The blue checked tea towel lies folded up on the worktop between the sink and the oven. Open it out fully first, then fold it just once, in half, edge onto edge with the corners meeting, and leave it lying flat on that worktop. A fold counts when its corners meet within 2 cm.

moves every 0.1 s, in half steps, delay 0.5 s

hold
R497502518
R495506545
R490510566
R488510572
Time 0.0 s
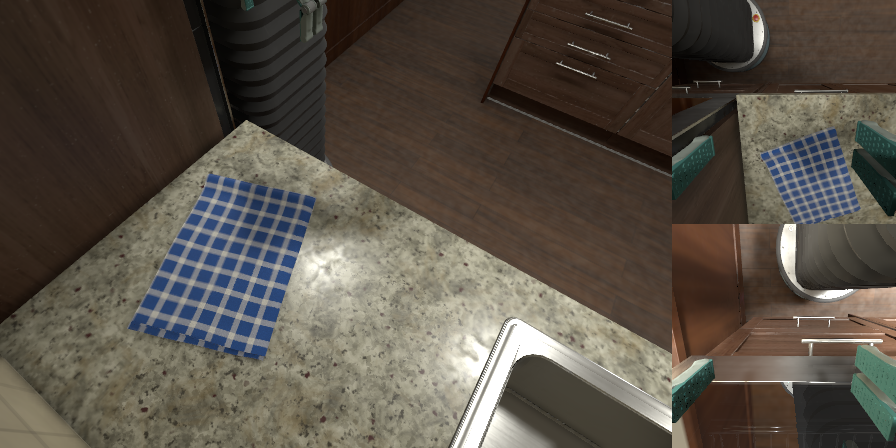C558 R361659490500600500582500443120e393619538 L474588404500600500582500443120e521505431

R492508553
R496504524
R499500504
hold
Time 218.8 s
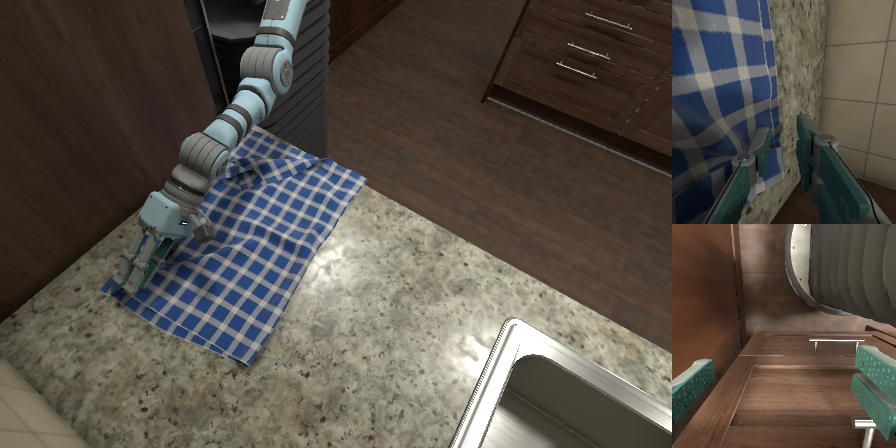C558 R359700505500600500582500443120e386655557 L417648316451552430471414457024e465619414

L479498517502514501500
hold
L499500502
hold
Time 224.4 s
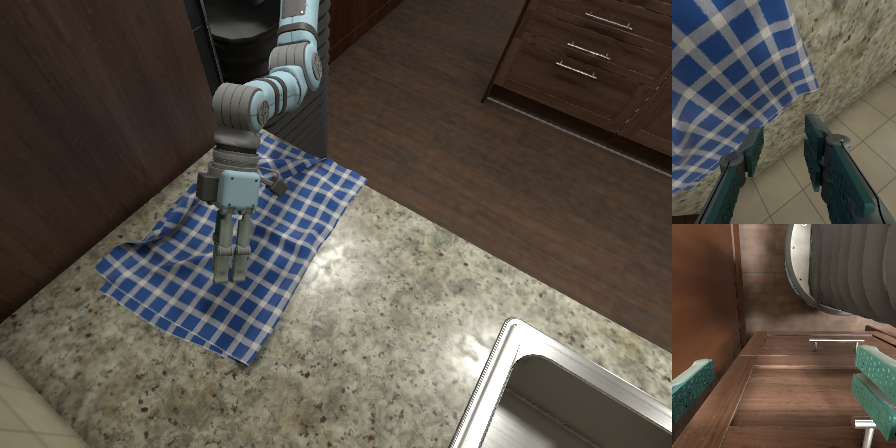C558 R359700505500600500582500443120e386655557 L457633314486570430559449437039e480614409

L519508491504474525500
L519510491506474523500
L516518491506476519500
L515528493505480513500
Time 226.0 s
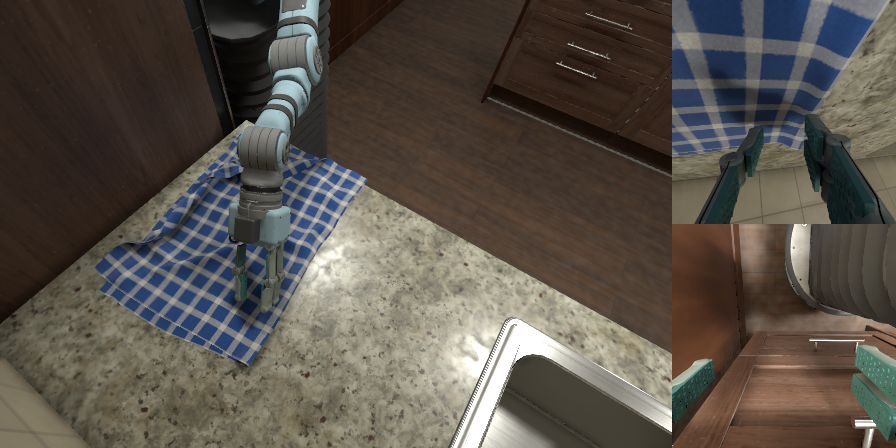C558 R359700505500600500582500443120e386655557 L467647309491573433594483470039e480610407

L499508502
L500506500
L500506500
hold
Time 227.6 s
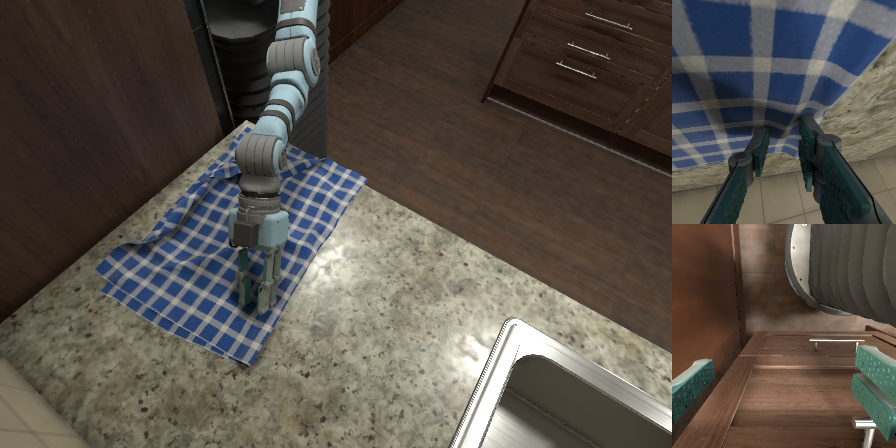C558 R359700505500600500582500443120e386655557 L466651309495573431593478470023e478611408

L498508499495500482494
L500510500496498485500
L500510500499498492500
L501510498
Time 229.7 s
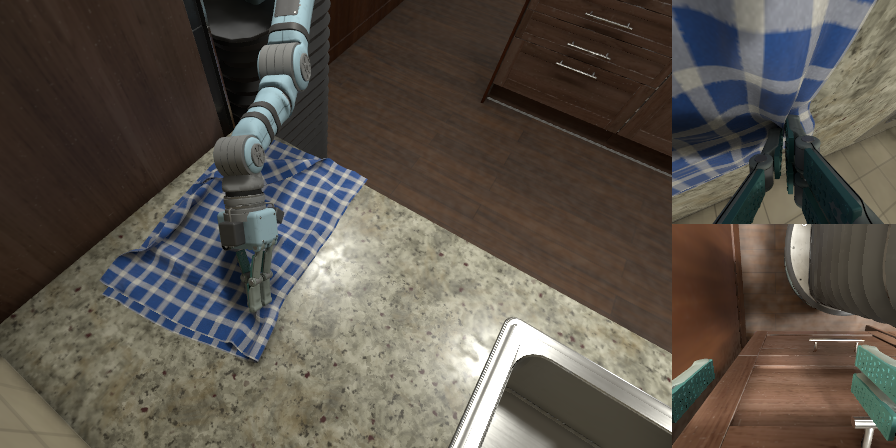C558 R359700505500600500582500443120e386655557 L467650309510568427587459473002e474614409

L510492492
hold
hold
hold
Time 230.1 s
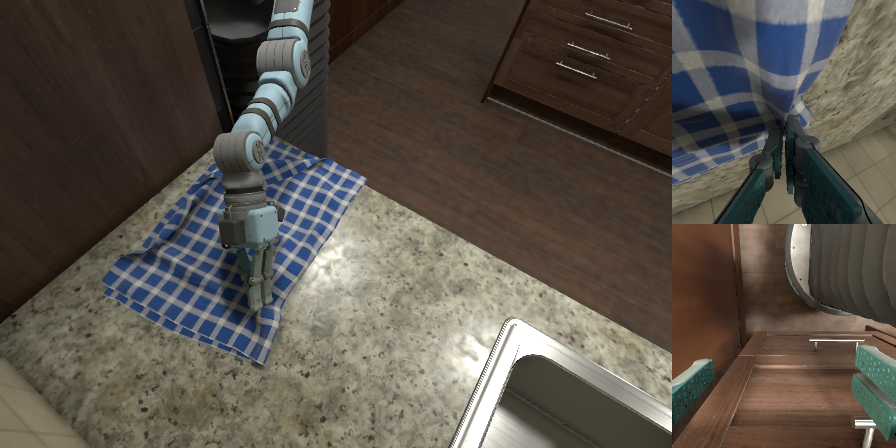C558 R359700505500600500582500443120e386655557 L468647307509568427587459473002e474610408

hold
L504506498496500499500
L511510495492500497500
L513512495490500498500
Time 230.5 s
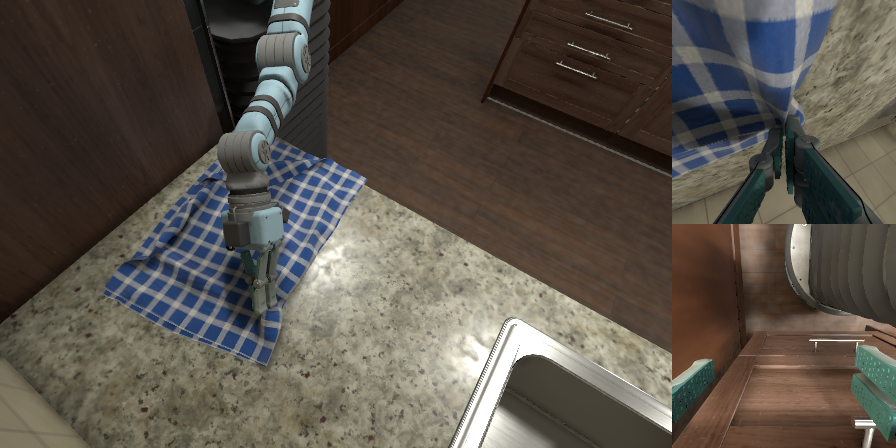C558 R359700505500600500582500443120e386655557 L470645306510568427587459473002e474608407

L513512495491500499524
L513506495
L513500495497500500524
L512490496
L512484501
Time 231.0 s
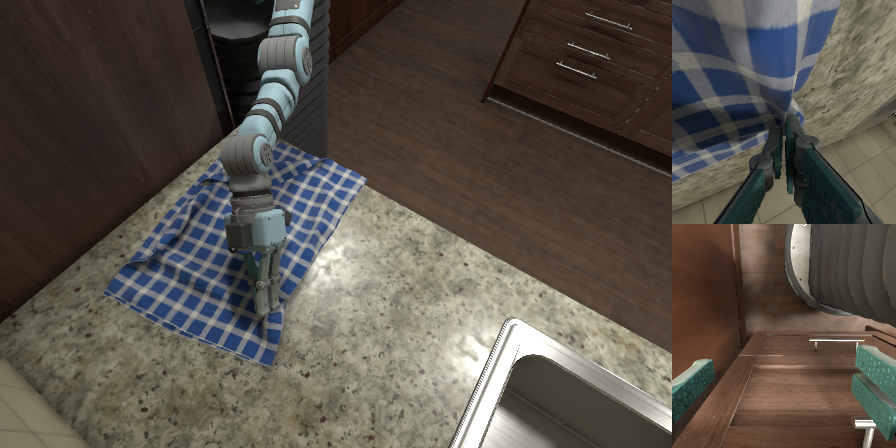C558 R359700505500600500582500443120e386655557 L471647305510564424586456475002e475611408

L511466505
L506452512
L501448523506502502500
L497452532513502506500
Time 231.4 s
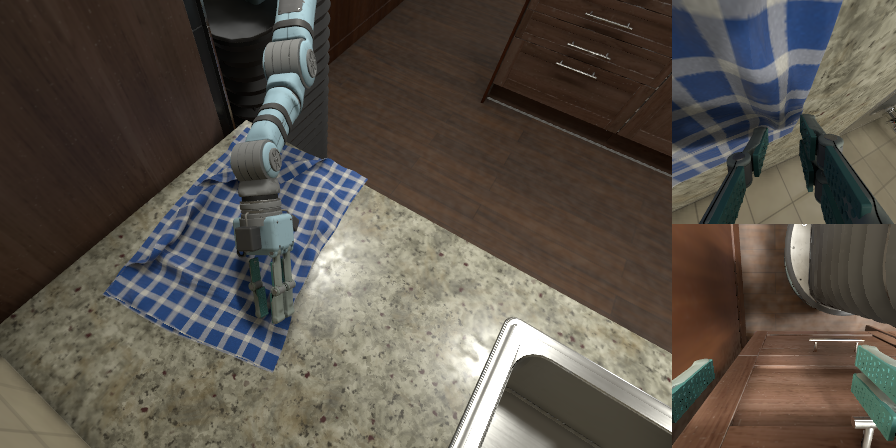C558 R359700505500600500582500443120e386655557 L474647304510562423586456476030e477612408

L494452537511502505500
L494454537508502503500
L496470524
hold
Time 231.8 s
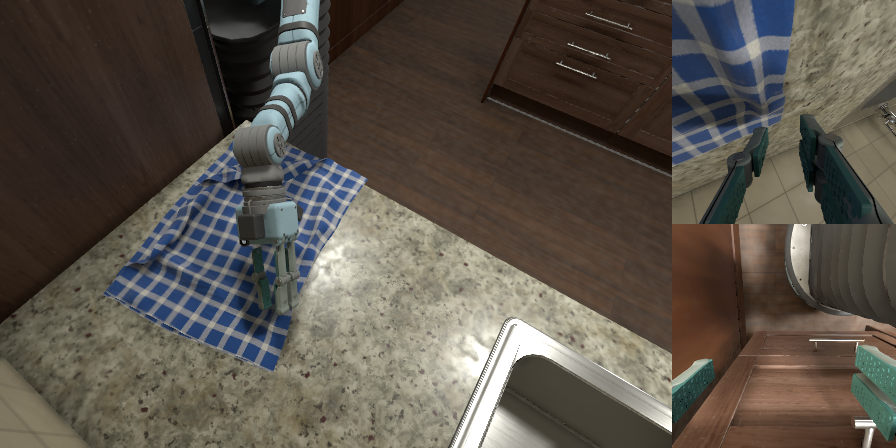C558 R359700505500600500582500443120e386655557 L475638307510563423587457475030e481613409

hold
hold
hold
R500492500e500492500 L499492502e500492500
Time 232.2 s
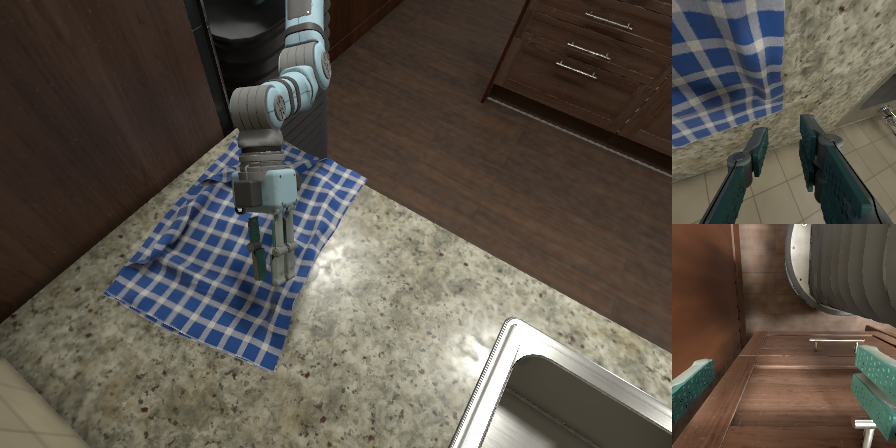C558 R359700505500600500582500443120e386655557 L474629314507568427587460472030e484614409

R500480500e500480500 L500480503e500480500
R500466500e500466500 L500466500e500464500
R499456502e499458502 L500454500e498454499
R499446502e496456499 L500444500e500450497
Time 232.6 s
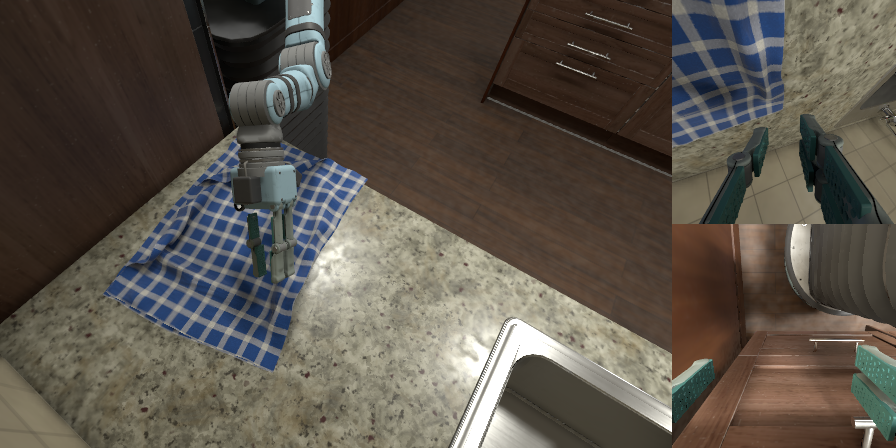C558 R359700505500600500582500443120e386655557 L474630313507568427587460471030e484614409

R500450500e498458499 L502450501e500454497
R500458500e500458500 L500458500e500458500
R500456500e500456500 L500456500e500456500
R500458500e500456500 L500456500e500456500
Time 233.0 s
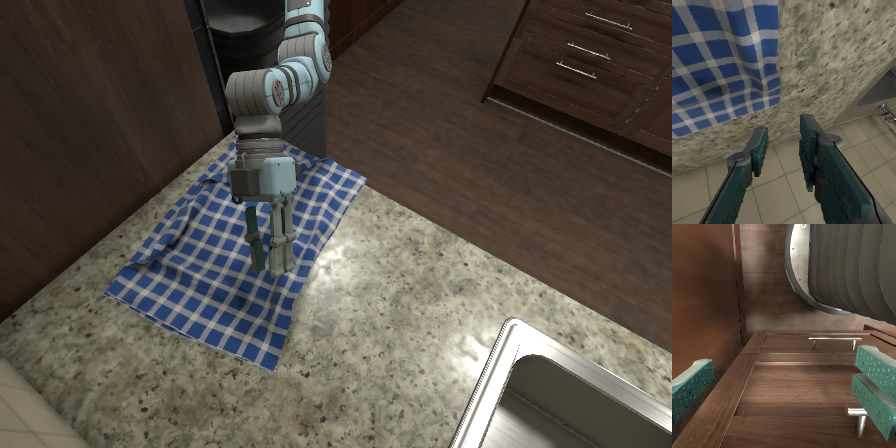C558 R359693505500600500582500443120e386649557 L474623314507568427587460471030e484608409

R500460500e503458500 L500458500e500458500
R500458500e500458500 L499458502e500458500
R500458500e502458501 L499460502e500458500
R500458500e500456500 L500458500e500456500
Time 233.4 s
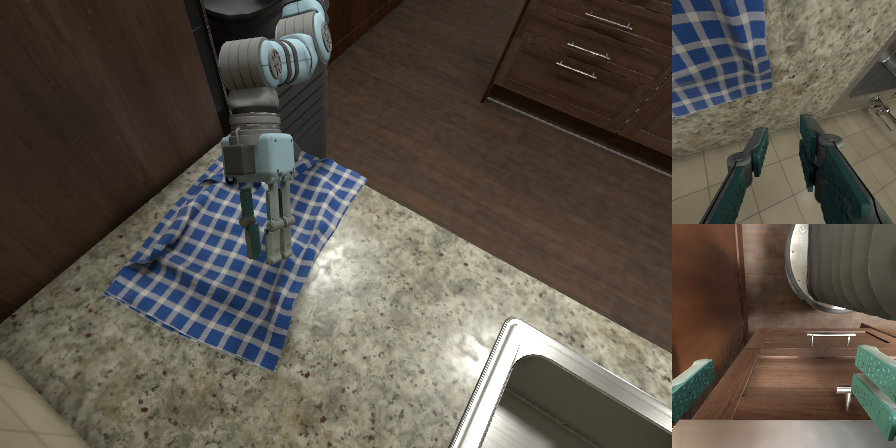C558 R359682505500600500582500443120e386640557 L474611314507568427587460471030e484598409

R502460501e502458501 L500460500e500456500
R500462500e502458501 L500460500e500458500
R500472500e504458501 L500472500e502464504
R500484500e504472501 L500486500e500478503
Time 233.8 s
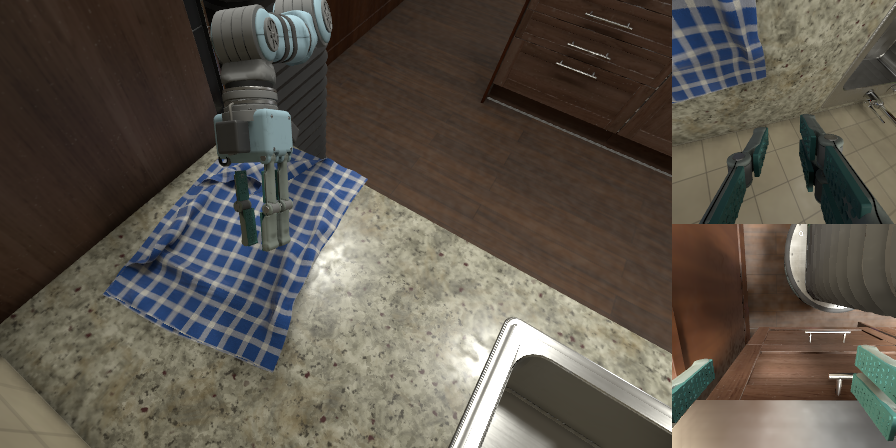C558 R359674505500600500582500443120e386631557 L474603314507568427587460471030e484589409

hold
hold
hold
hold
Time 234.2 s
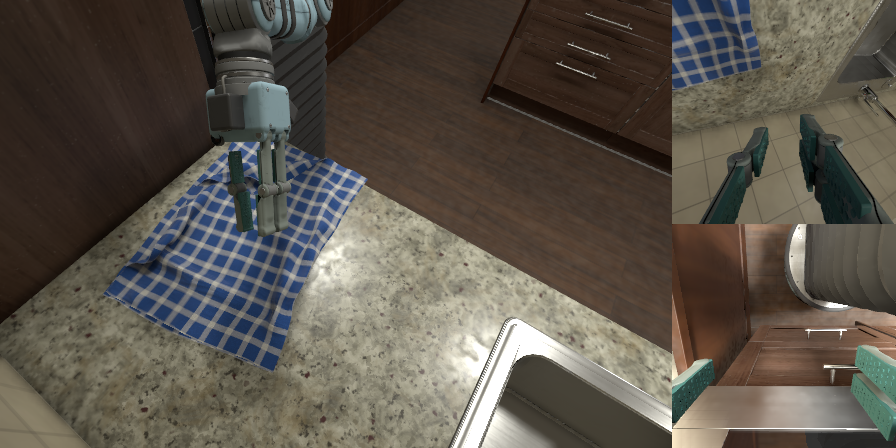C558 R359666505500600500582500443120e386622557 L474595314507568427587460471030e484580409

L500498503503500500506
L498504510512508494500
L493510520522516489500
L493514524526520487500
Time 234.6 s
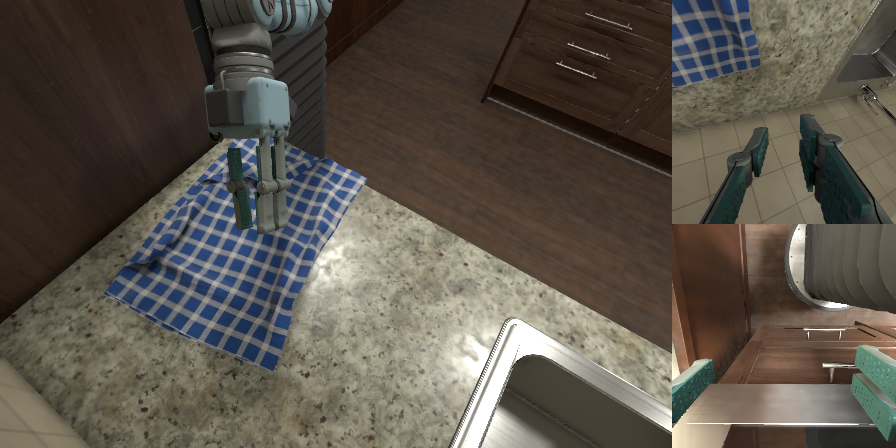C558 R359666505500600500582500443120e386620557 L474595313507568427587460471030e484579409

L493514524526522487500
L493514524526522487500
L493514524526522487500
L493516527525524486500
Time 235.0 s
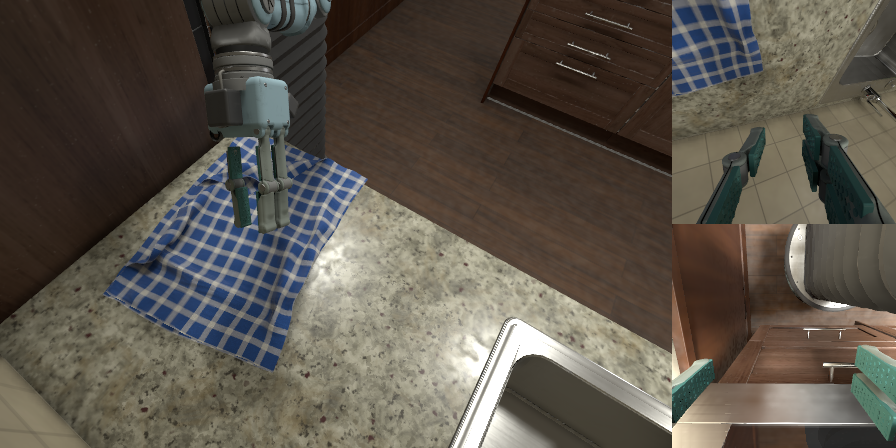C558 R359665505500600500582500443120e386620557 L474596316506574433584460463036e483577408

L492518529524526487500
L492518529521528488500
L491518530521530488500
L491520530520530489500
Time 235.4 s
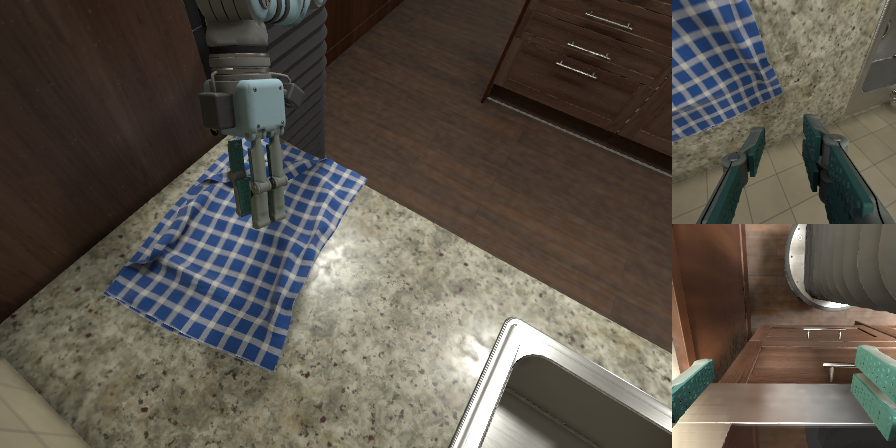C558 R359665505500600500582500443120e386620557 L472600321504585447572461443036e480572406

L492520529519530494500
L493522531518532495500
L493522531517532497500
L493522531514534500500
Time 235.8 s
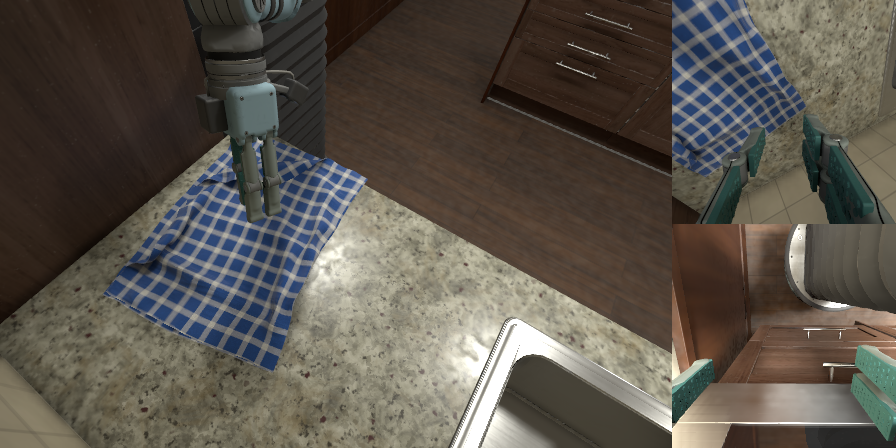C558 R359665505500600500582500443120e386620557 L470604327503592461554465423036e478570406

L494522533513536502500
L493522534510536502500
L490522535508536503500
L490524535503536502500
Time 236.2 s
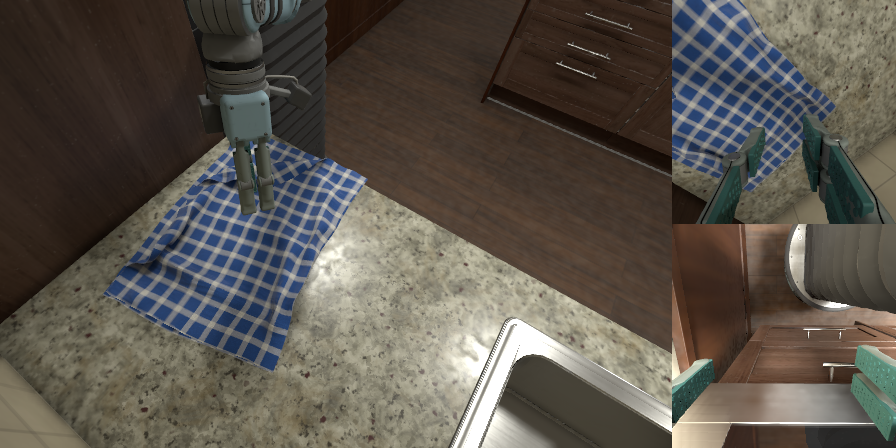C558 R359665505500600500582500443120e386620557 L469609333499596472533474409036e479571406

L492524536500536500500
L492524536500536497500
L491526538499536494500
L489526536499536494500
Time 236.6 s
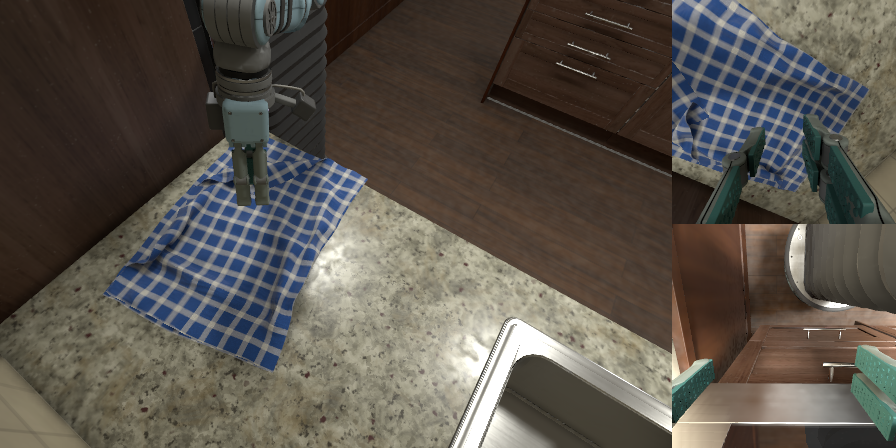C558 R359665505500600500582500443120e386620557 L467613340492598480508481402036e482576408

L489526536498536496500
L489526536496538495500
L490524535496536495500
L490524535497536493500
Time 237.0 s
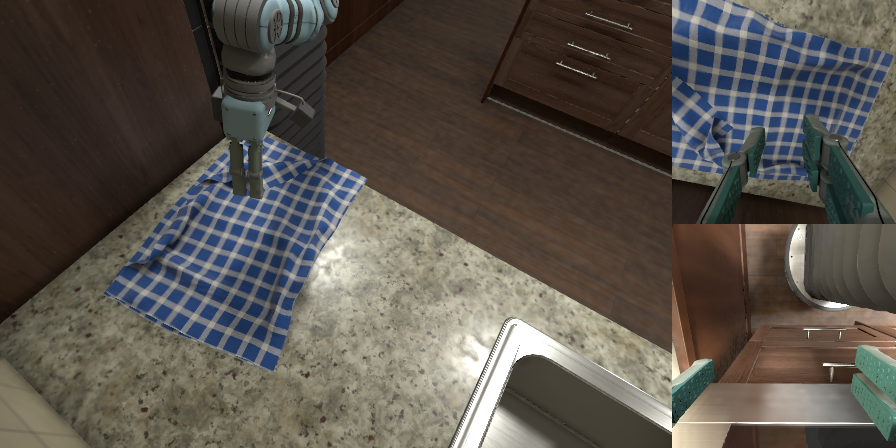C558 R359665505500600500582500443120e386620557 L465619348489598482481480404036e487584412

L491524538497536493500
L491524538496536495500
L489526536497536493500
L490526535500536493500
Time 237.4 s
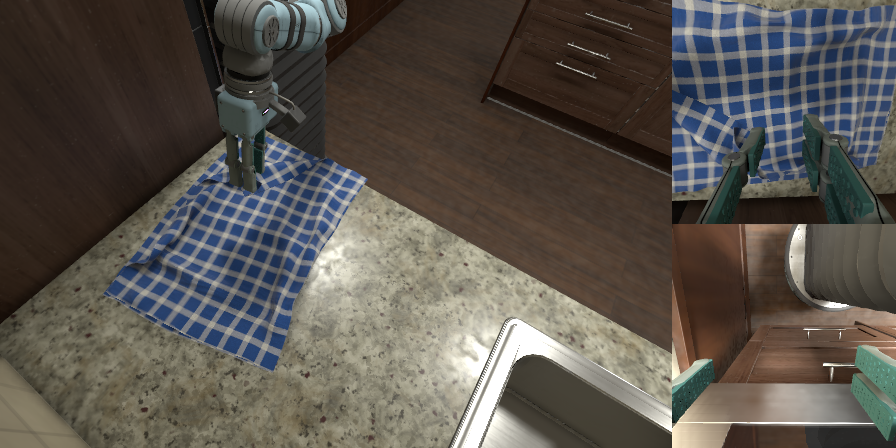C558 R359665505500600500582500443120e386620557 L463624355488598482455479413036e491591417

L490526532500534493500
L491534528504530491500
L492542521509522487500
L495552511514512483500
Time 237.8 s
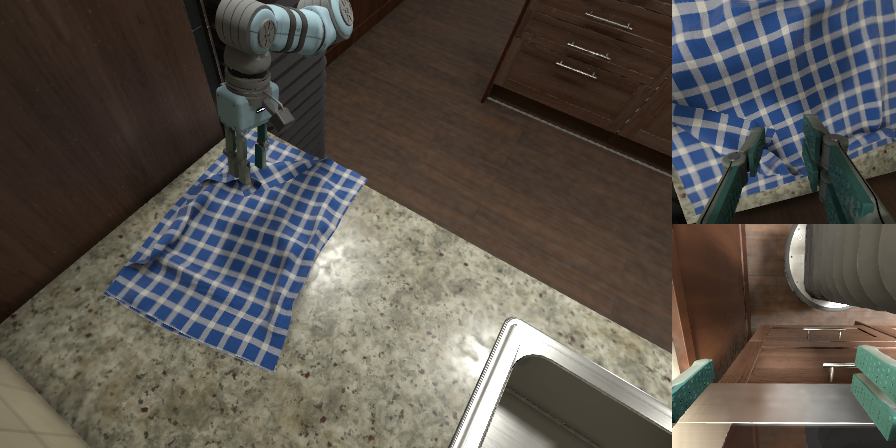C558 R359665505500600500582500443120e386620557 L461630363489598482432479429036e493597422

L496554502515504481500
L497538500512500486500
hold
hold
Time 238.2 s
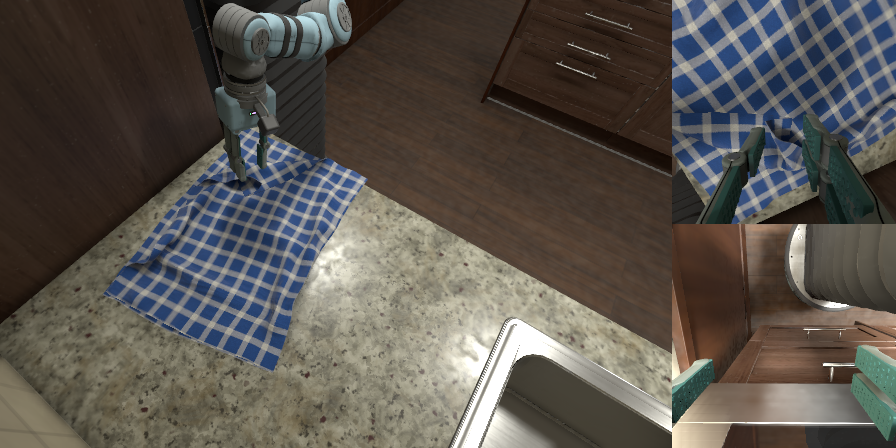C558 R359665505500600500582500443120e386620557 L459637369493599487417487445036e491602425

hold
hold
hold
L502502501502486504496
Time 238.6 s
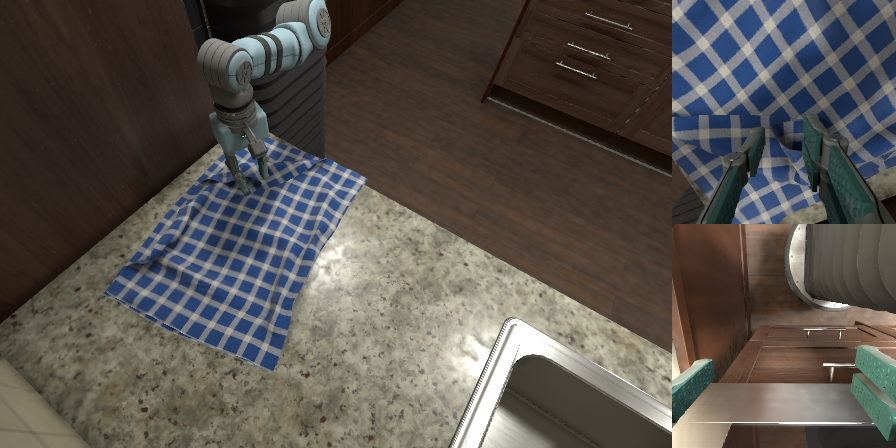C558 R359665505500600500582500443120e386620557 L458645369502600496416499446036e483602425

L506506502507472507492
L508506503510468510500
L508506503509470509500
L505514503505482506500
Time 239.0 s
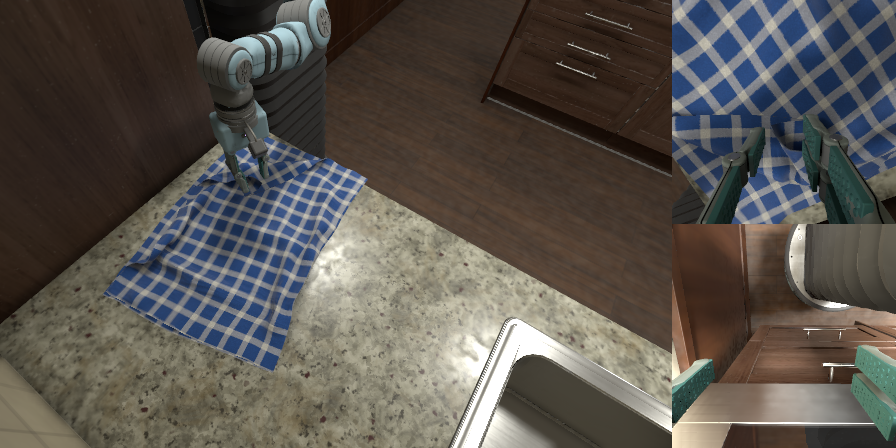C558 R359665505500600500582500443120e386620557 L458645370501600495416499445036e483602425

L500522503503492502500
L496520502
L496516502
L497510500
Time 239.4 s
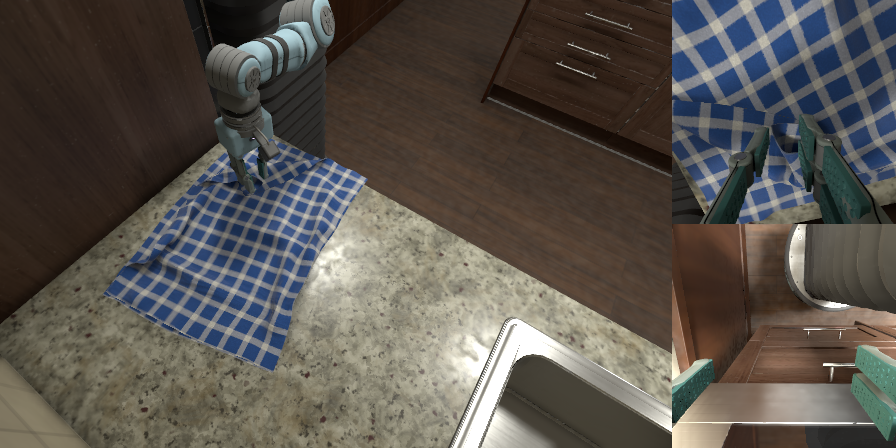C558 R359665505500600500582500443120e386620557 L459646370496600501429498430028e485601424

L499506502
hold
hold
L500500500
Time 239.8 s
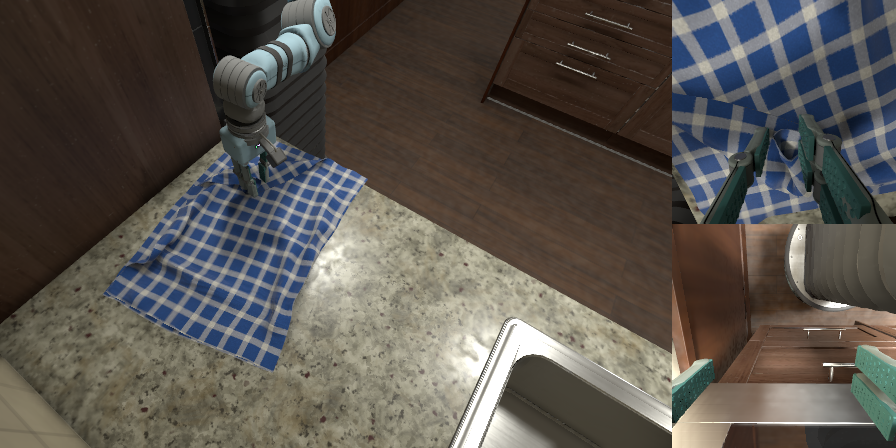C558 R359665505500600500582500443120e386620557 L459650371495600502432498427028e485601424

hold
L500500500500500500490
L502500501500500500490
L502500501500500500490
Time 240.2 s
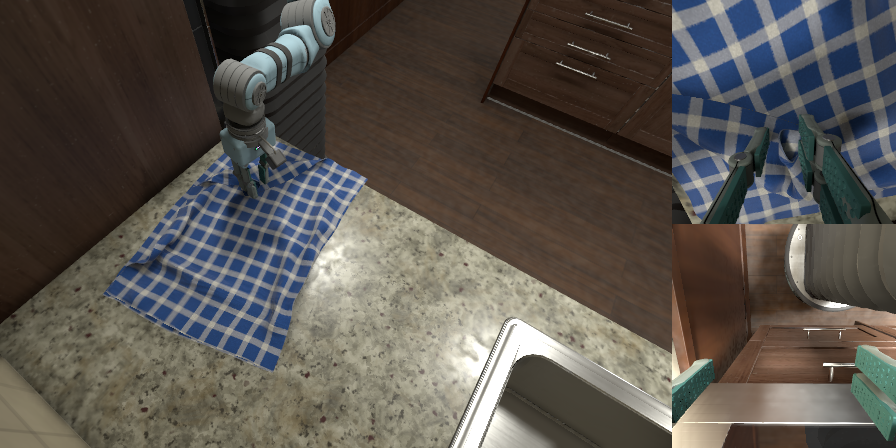C558 R359665505500600500582500443120e386620557 L459651371495600502431498427028e485602425

L502500501500500500490
L502500501500500500491
L502500504500500500494
hold
L503500502500500500495
hold
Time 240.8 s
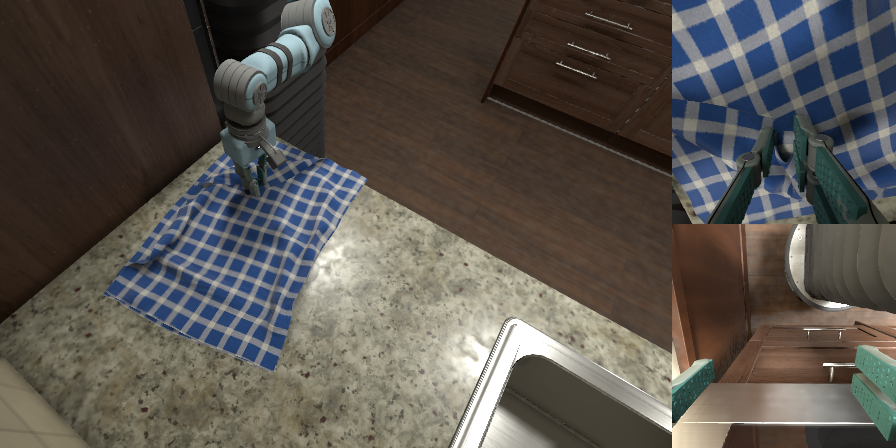C558 R359665505500600500582500443120e386620557 L459651371495600502431498427012e485602425

L502498501
hold
L500496500
L500496500
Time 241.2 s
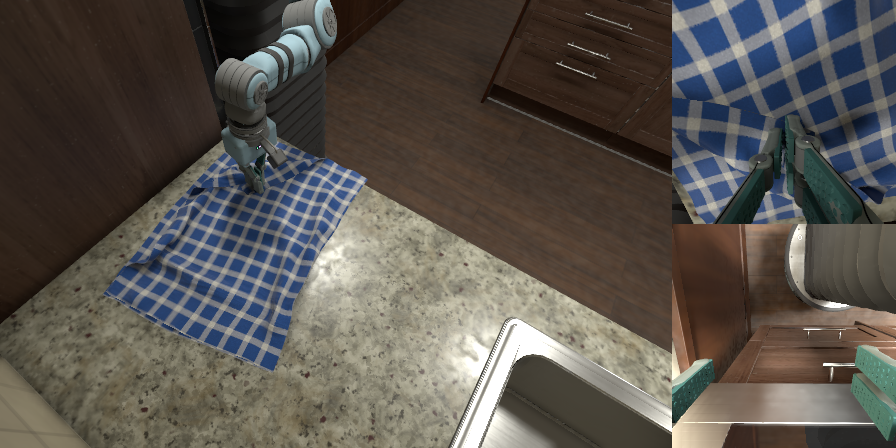C558 R359665505500600500582500443120e386620557 L460651371495600502431498427002e486602425

L500494500
L500492500
L500488500
L500486500
